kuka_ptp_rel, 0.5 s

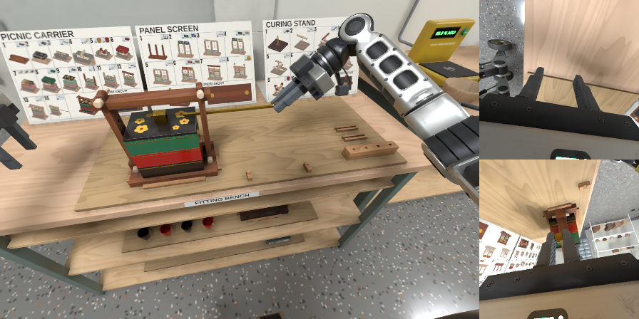R joints 65 38 -41 68 101 -93 115, 546 -187 179, 0 71 -70, -100 0 0, 14. L joints 88 56 -83 69 -93 94 -77, 519 410 134, 0 0 -100, 100 0 0, 52. Torso joints 373. Base. Head -10 46. Camera 119 -14 447, 68 -12 -72, -17 -98 0

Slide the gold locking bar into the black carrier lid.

R: PTP_REL {A1 -0.17, A2 -2.33, A3 -0.71, A4 2.21, A5 -1.27, A6 2.08, A7 3.33}
R: GRIP(0.0)
L: PTP_REL {A1 0.01, A2 0.02, A3 0.00, A4 0.06, A5 0.00, A6 0.01, A7 0.03}
